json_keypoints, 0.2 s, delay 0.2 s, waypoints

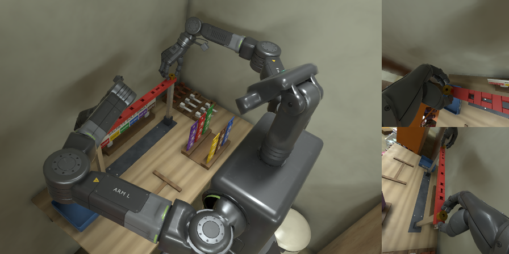R 543 -353 314, 0 -1 -100, 36 93 -1, 31, tips 15 24 124, 23 70 126, 6 69 125, -10 40 66, -22 39 60. L 541 80 316, 1 0 -100, -77 -63 0, 31, tips 15 -24 124, 24 -69 125, 6 -70 125, -10 -40 66, -21 -39 59. Base. Camera -45 472 1127, 32 -59 -74, -80 -59 11
{"right": {"points": [543.7, -352.1, 434.3, 534.3, -376.8, 314.5, 552.3, -329.5, 314.1], "thumb": [14.9, 23.8, 124.3], "index": [23.4, 69.6, 125.8], "middle": [5.8, 69.3, 125.3], "ring": [-10.0, 40.4, 66.1], "little": [-21.6, 39.0, 59.6]}, "left": {"points": [539.8, 80.0, 436.3, 521.1, 63.5, 316.2, 560.4, 95.7, 316.4], "thumb": [15.1, -23.9, 124.3], "index": [23.9, -69.2, 125.4], "middle": [6.0, -70.1, 125.5], "ring": [-9.7, -40.2, 65.9], "little": [-21.4, -39.1, 59.5]}, "base": [0.0, 0.0, 0.000]}

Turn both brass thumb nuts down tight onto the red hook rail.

{"right": {"points": [543.6, -352.2, 433.5, 547.9, -377.7, 313.6, 538.9, -327.5, 313.4], "thumb": [15.1, 23.9, 124.3], "index": [24.3, 70.4, 125.8], "middle": [5.8, 68.1, 124.7], "ring": [-10.0, 40.7, 65.7], "little": [-21.1, 39.3, 59.3]}, "left": {"points": [539.9, 80.5, 434.5, 531.3, 56.8, 314.6, 548.5, 103.9, 314.5], "thumb": [15.3, -23.8, 124.3], "index": [23.9, -69.1, 125.4], "middle": [6.0, -69.8, 125.5], "ring": [-9.7, -39.7, 65.9], "little": [-21.0, -39.1, 58.9]}, "base": [0.1, 0.2, -0.001]}
